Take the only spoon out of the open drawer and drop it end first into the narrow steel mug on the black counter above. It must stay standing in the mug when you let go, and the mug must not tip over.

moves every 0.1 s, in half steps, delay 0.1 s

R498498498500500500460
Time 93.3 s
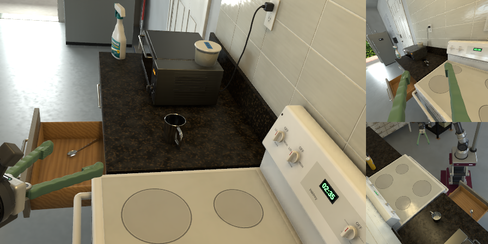C534 R468609383540526588591499458096e372563366

R498502502498498498460
R494510509499496496460
R491520525496492491473
R488530540493486486500
R483540554489480483500
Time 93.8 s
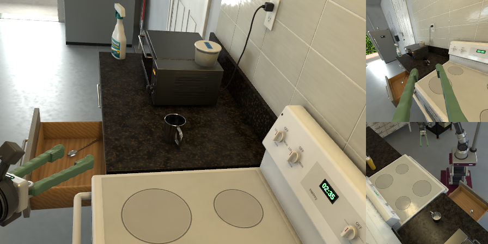C534 R466613389537526589593491465050e372563367

R481548563488476479500
R478550569486476477500
R477552571486476477500
R478552569486474477500
R478554569486474477500
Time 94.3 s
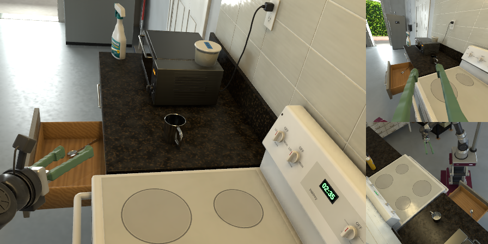C534 R461627409522531593594468489050e375563370

R477554571484474476500
R475552570484476476500
R478554569486476477500
R478554569486476477500
R478554569484476476500
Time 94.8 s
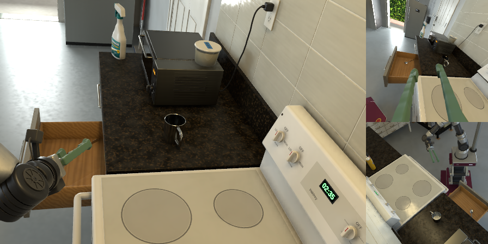C534 R455643429508540591584448516050e380564373

R478552569484476476500
R478552567486476477500
R478554567486474477500
R478554567486476477500e545518520
R478552569487476475500e547518522
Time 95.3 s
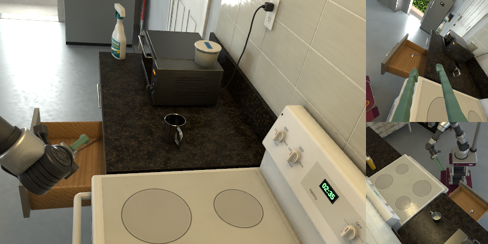C534 R449658449496551586563435542050e386566378

R478552567487476475500e547520528
R478554569484476476500
R480554569484476476500
R480554567487476475500
R478554565487476475500
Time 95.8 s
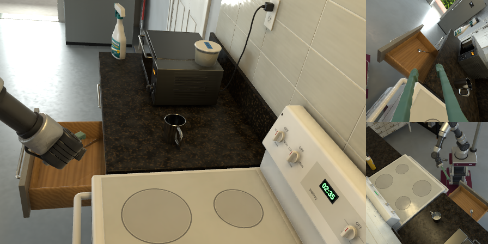C534 R444673469490563577534430562050e394569385

R478556565486476477500
R478556567486476477500
R480556567487476475500
R480554565487476475500
R478556565487478475500
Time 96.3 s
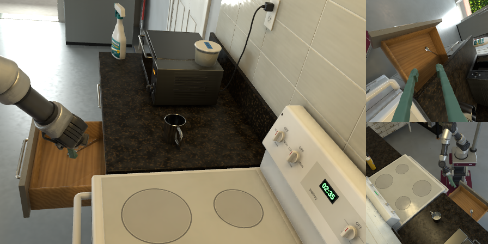C534 R438689489488575565502435576050e403575397

R480558565487478475500
R480558565487476475500
R480558565487476475500
R481558563487476475500
R481558563487476475500
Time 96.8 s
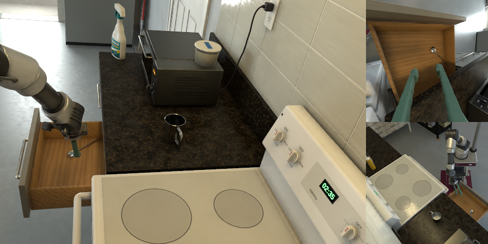C534 R434706508493585553469448580050e407583419

R480558565487476475500
R480558565487476475500
R481558563487476475500
R482558566487476475500
R483558564487478475500
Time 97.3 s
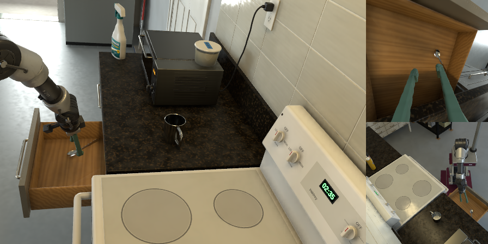C534 R429722527501591541441468574050e399594446

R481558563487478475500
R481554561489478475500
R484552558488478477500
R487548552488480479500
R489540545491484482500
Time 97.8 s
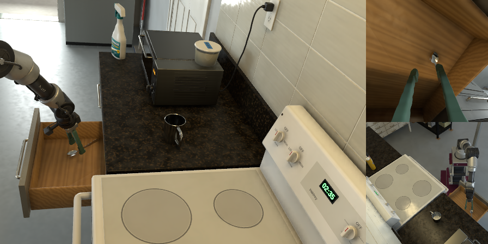C534 R424738545513594531422490561050e383610469

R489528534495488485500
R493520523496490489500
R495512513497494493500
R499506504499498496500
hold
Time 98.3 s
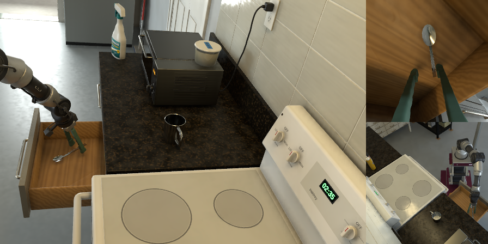C534 R423744551519594528417500555050e376618476

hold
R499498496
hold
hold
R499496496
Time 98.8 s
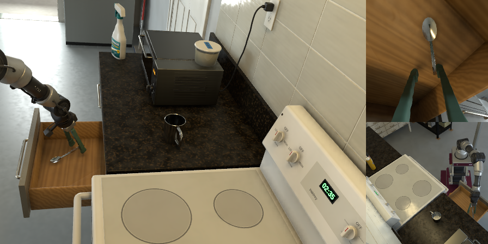C534 R423744551519594528417500555050e376618476

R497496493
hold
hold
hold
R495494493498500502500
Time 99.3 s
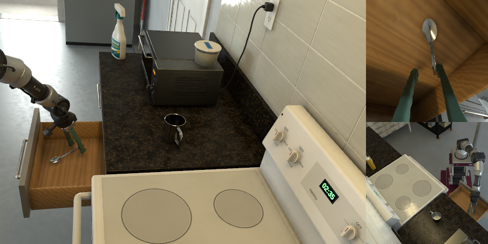C534 R423744551519594528417500555050e375618476

R488490487493500505500
R478486479486500509500
R469486471479502514500
R461488463474502517500
R454494456469502520500
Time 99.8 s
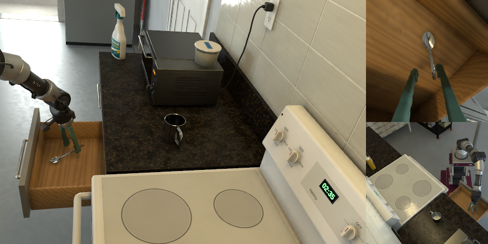C534 R416741545509599514417500556050e374617476

R454506456469502520500
R456514458472502519500
R461518463476502517500
R468516469481502514500
R480510479486500509500
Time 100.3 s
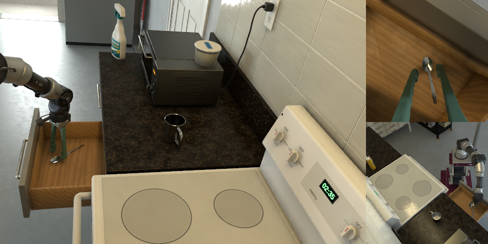C534 R405745535493599489418500557050e375624479

R486506487493500507500
hold
hold
hold
hold
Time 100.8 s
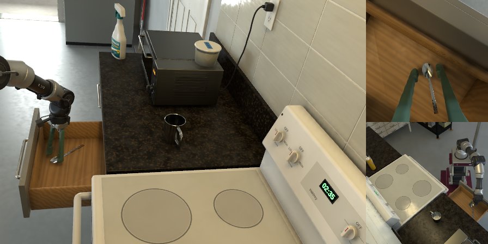C534 R404746534490599486418500557050e376626479

hold
R498500498
R498504498
R498508498500502500500
R498508498
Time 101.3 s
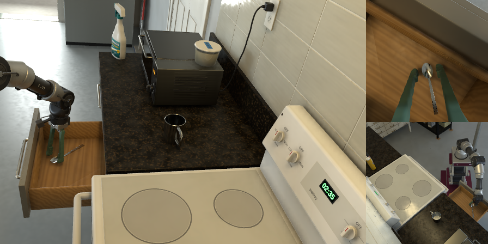C534 R404747534490598486418500558050e376627480

R498508498
R499508496
R499510496
R498510498
R498508498
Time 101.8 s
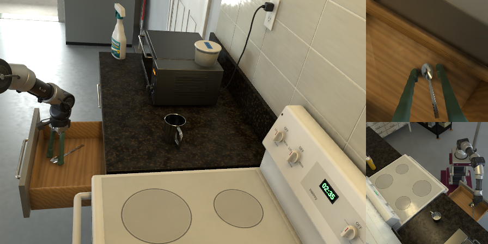C534 R404749534490598486418500558050e376629480

R497498495
hold
R498498498
hold
hold
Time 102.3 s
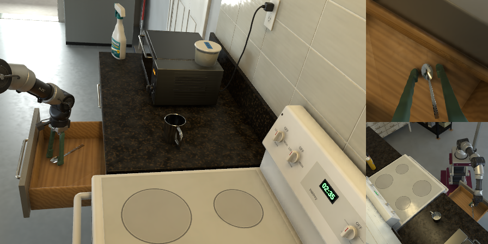C534 R404749534490598486418500558050e376629480

hold
R498498498500500500460
R498500498500500500460
R498500498500500498460
R499500496500500498464
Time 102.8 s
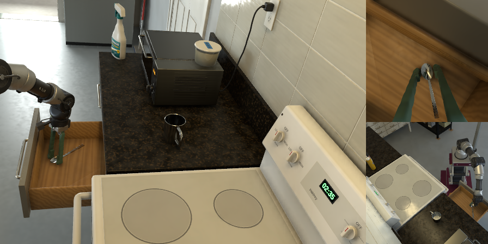C534 R404749534490599486418500558024e376629480

hold
hold
hold
R501496494498498500500
R506490491498494498500
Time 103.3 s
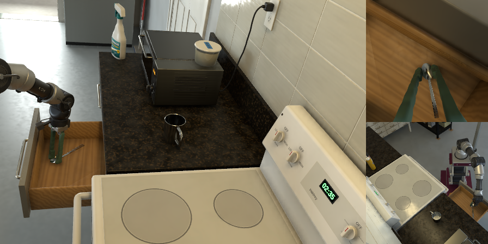C534 R404749534490598485418501557024e376629480

R513476488497490495500
R519462486495486493500
R528450483493482493500
R536440483492476490500
R539432479492472488500
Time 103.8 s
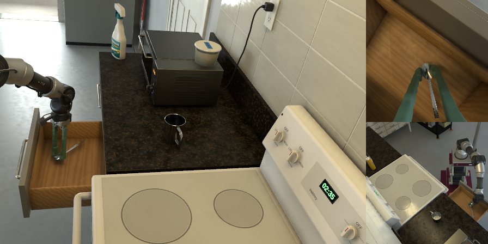C534 R411739531499598480411508544024e374623479

R541428480491470486500
R543426480489468485500
R546424485489466485500
R546422487491466484500
R543424489491468484500
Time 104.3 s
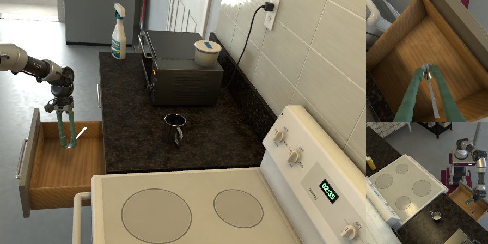C534 R423719527519595475404523514024e370612475

R545424491489468485500
R547426491489466485500
R549428492489466485500
R548430494489468485500
R554430497491468484500
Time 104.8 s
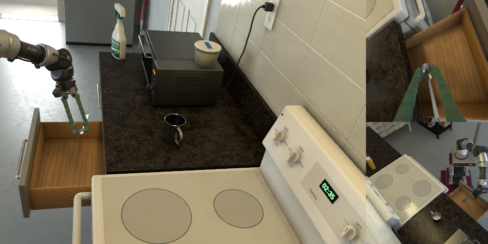C534 R437699526539589475408535481024e368604471

R558432498489466483500
R560432496489466483500
R564434499489468483500
R567436500487468483500
R569438500487468483500
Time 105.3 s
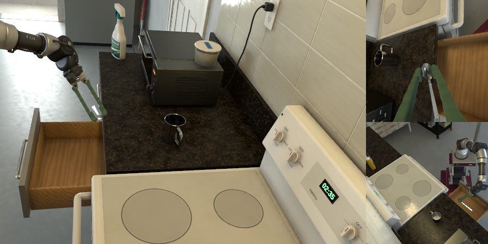C534 R454682526558579481425543450024e369599467

R573438501487468483500
R575440501490470481500
R577442502488468481500
R575444503488468481500
R577444504488468481500
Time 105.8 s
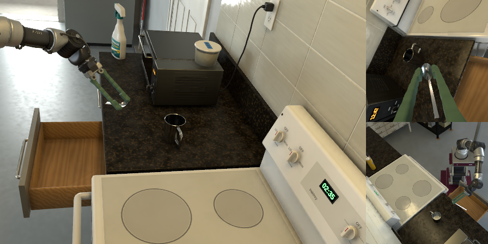C534 R476666528574567492451545425024e373596463

R577444504488470481500
R577446504488470481500
R579448504488468481500
R577450504488468481500
R579450504488470481500
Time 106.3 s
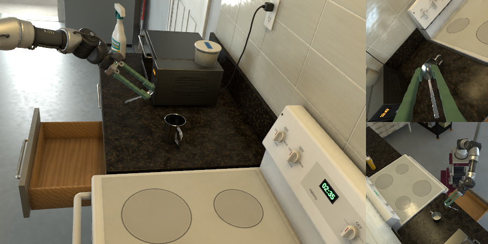C534 R498652530584554507482539410024e382596459

R578456506488470481500
R576462508486468481500
R576466508486468481500
R576470506488470481500
R574478507488470479500
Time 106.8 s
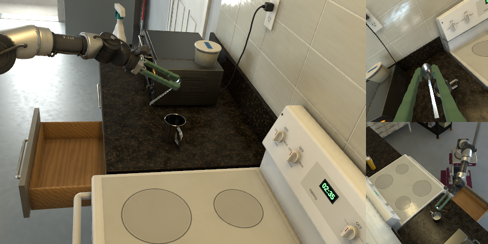C534 R520642533588541524514526405024e396601455

R568484508488472481500
R556490507489476483500
R545496501491480486500
R527500499494486489500
R511500496497490493500
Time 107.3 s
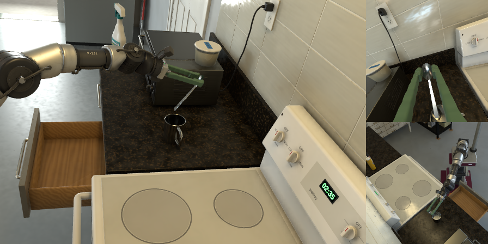C534 R537639535587533537535513407024e410611450

R497500495
hold
hold
R487502495500500498500
hold
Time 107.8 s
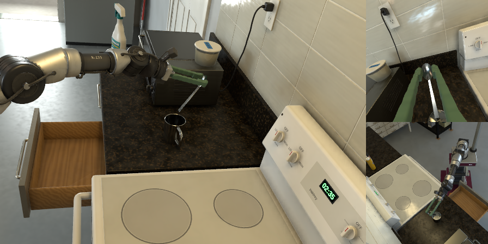C534 R538639535586532539537513408024e411611449

hold
hold
hold
R484508497
R480518498
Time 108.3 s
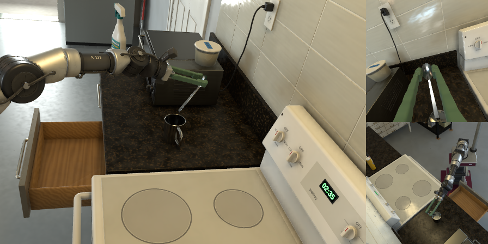C534 R538640535586532539537513408024e411611450

R476532499
R472546496
R472558496
R474562497
R476562495
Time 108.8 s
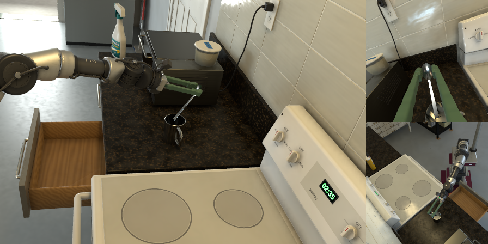C534 R534652536586532539537513408024e403612458

R477562493
R479556492
R483550492
R486542491
R486534491
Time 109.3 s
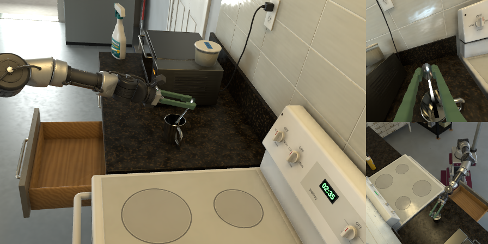C534 R531666535586532539537513408024e396622469

R487522493
R489516492
R491510492500500500500
R491508492
hold
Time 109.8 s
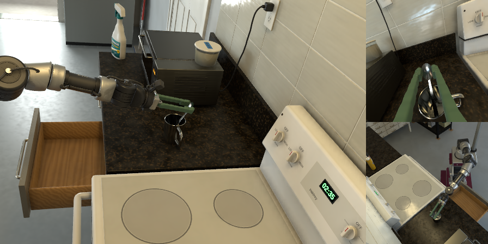C534 R530668535587531539537513408024e394625471

hold
R491506494500500500540
R491506494500500500540
R491506494498498500540
R491506494498498500519
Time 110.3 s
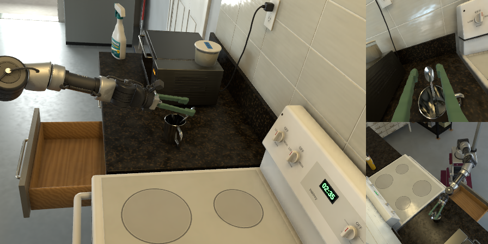C534 R530668535587531539537513408069e394625471

R491506492500500500500
hold
hold
R488502491
R482496488
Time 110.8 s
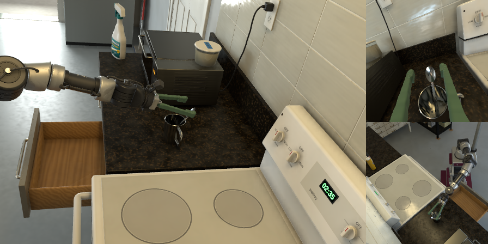C534 R530668535587531539537513408070e393625471

R472484486
R465474481
R457456479
R456446477
R461440480
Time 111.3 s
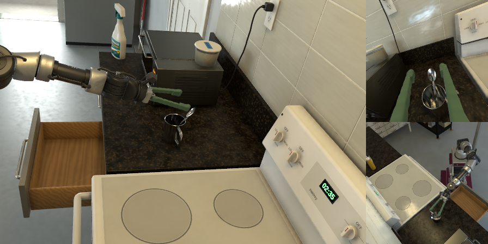C534 R522657531587531539537513408070e383614471

R467446481
R474458486
R482478490
R491492492
hold
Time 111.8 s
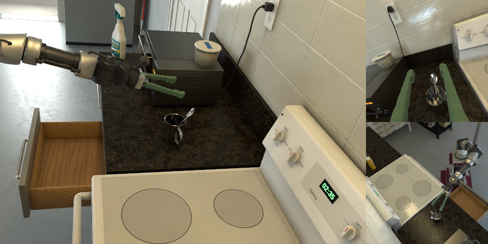C534 R517646529587531539537513408070e379604467

hold
hold
R493504494
hold
hold
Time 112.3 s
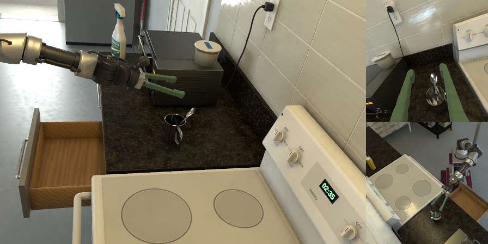C534 R517646529587531539537513408070e379604466

hold
hold
hold
hold
hold
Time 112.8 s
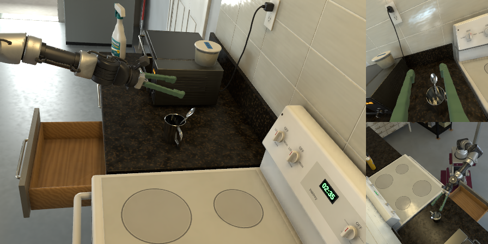C534 R517646529587531539537513408070e379604467

hold
hold
hold
hold
hold
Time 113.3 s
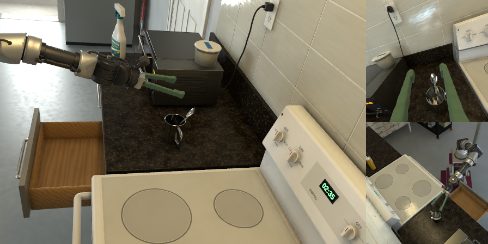C534 R517646529587531539537513408070e379604467

done
